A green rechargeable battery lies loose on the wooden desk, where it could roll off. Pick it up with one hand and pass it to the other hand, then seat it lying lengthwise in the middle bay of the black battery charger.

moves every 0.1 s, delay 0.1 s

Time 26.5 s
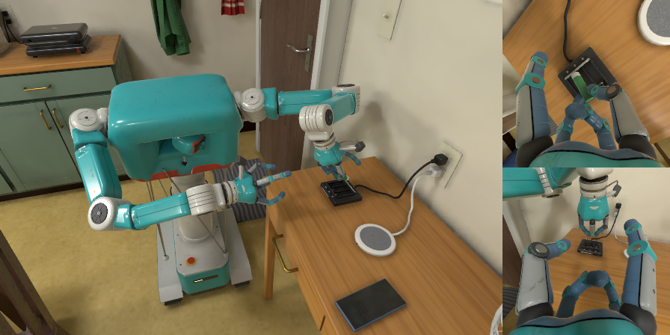C538 R519632404591508540527562426064t500462624i572500623m500539624r517500579e402651393 L565638418542591501529487405009t500511623i573500623m500489624r517500579e580605478

hold
hold
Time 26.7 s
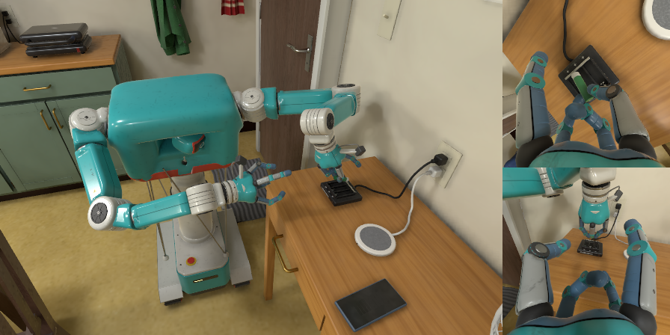C538 R519632404591508540527561426064t500462624i572500623m500539624r517500579e402651393 L565639418541591504528491404009t500511623i573500623m500489624r517500579e580605477

R499499501 L499499501
hold
hold
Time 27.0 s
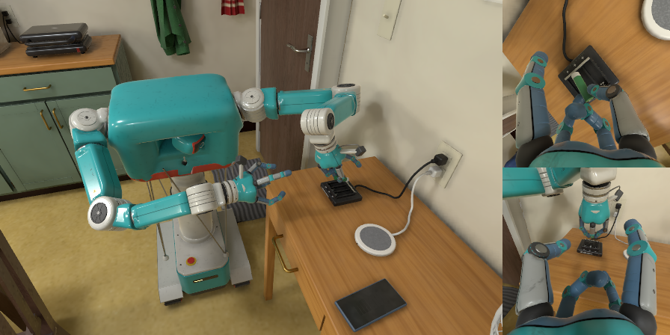C538 R519632404591508540527561426064t500462624i572500623m500539624r517500579e402651393 L565639418541591504528491404009t500511623i573500623m500489624r517500579e580605477

hold
L501503501503501501500
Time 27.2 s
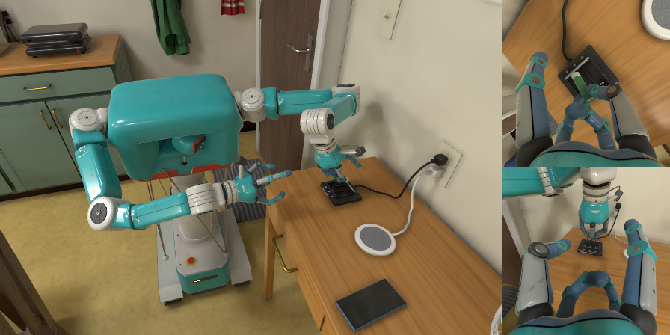C538 R518632404591508540527561426064t500462624i572500623m500539624r517500579e402651393 L565640418541591503528491404009t500511623i573500623m500489624r517500579e580605477

L502507500506502501500
L502508500506502501500
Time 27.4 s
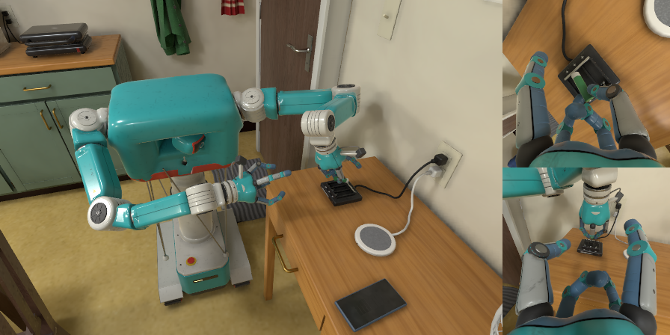C538 R519632404591508540527561426064t500462624i572500623m500539624r517500579e402651393 L566642418541591507527496404009t500511623i573500623m500489624r517500579e580606476

L501507500505501501500
L501508501503501501500e499498498
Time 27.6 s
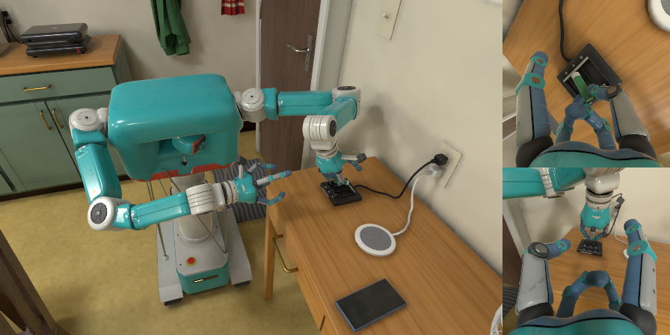C538 R518632404591508540527561426064t500462624i572500623m500539624r517500579e402651393 L566643418540591510526499403009t500511623i573500623m500489624r517500579e580606476

L500508500e500496502
L500506501500500500500e499496500
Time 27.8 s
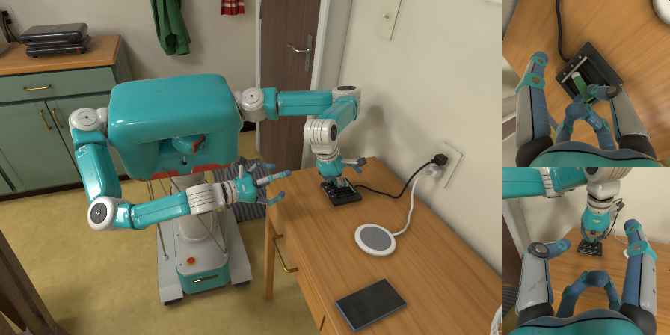C538 R518632404591508540527561426064t500462624i572500623m500539624r517500579e402650393 L566646418540591511525501403009t500511623i573500623m500489624r517500579e579605475

L501504501501500499500e500497501
L501503501501500497500e499499497
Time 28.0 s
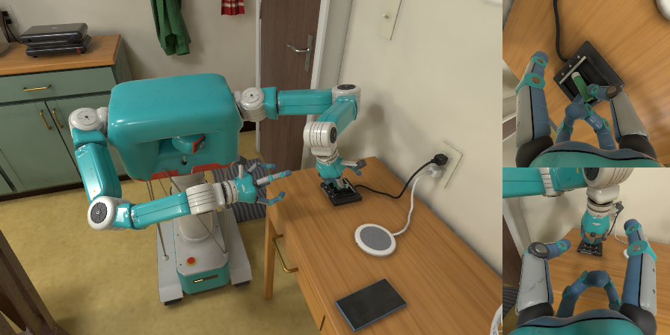C538 R519632404591508540527561426064t500462624i572500623m500539624r517500579e402651393 L566647418540591512525502403009t500511623i573500623m500489624r517500579e579604475

L499502501501500494500e499500495
R500498501 L498502501502500492500
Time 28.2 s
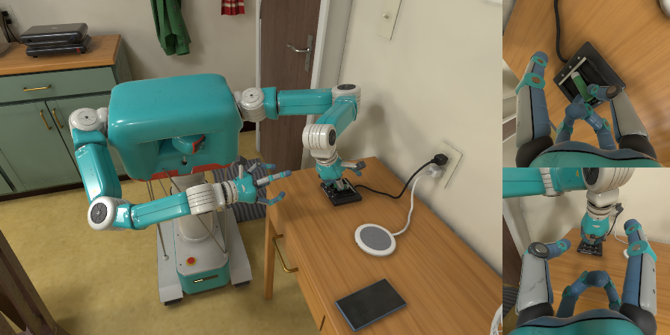C538 R519632404591508540527561426064t500462624i572500623m500539624r517500579e402651393 L566648418544589513525501403009t500511623i573500623m500489624r517500579e579604474

L499502500502500492500e498500491
L499502500502500493500
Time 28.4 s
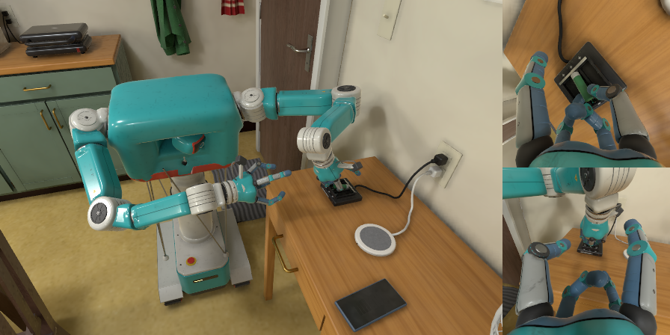C538 R519632404591508540527561426064t500462624i572500623m500539624r517500579e402651393 L566648418548586514525501403009t500511623i573500623m500489624r517500579e579605473

L498501501502500493500
L499501500
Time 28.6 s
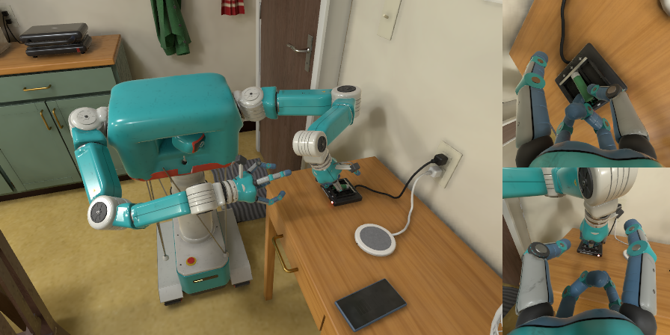C538 R519632404591508540527561426064t500462624i572500623m500539624r517500579e402650393 L566649418553584515526501403009t500511623i573500623m500489624r517500579e578604471

Lt500498501m500501500
Lt500497501m500502499
